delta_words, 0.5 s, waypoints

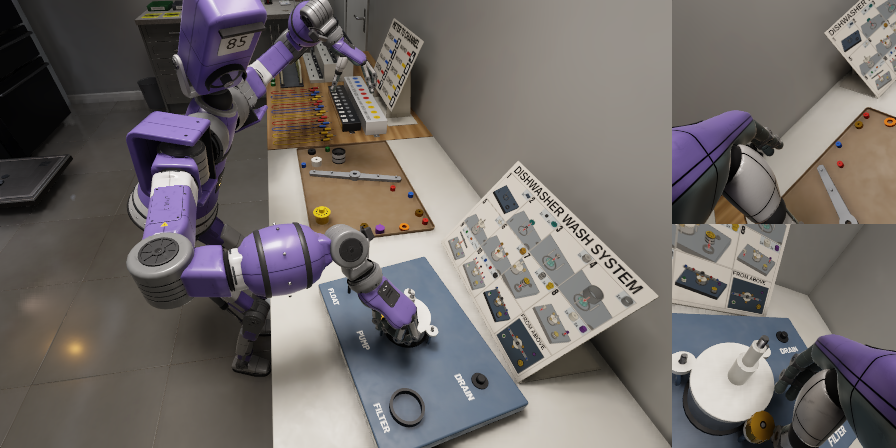R 108 625 385, 0 100 0, 84 0 -54, 33, tips 9 23 124, 24 71 125, 7 71 125, -10 40 66. L 47 397 1066, 0 100 0, -100 0 9, 96, tips 15 12 123, 21 -106 124, 4 -106 125, -13 -107 122. Base. Camera 730, 0 66 75, 100 1 0

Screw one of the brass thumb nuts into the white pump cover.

R left 4 up 8 near 4 tipaway 0 open 7t507494501i500501500m500501500r500500500 L right 0 B500500500
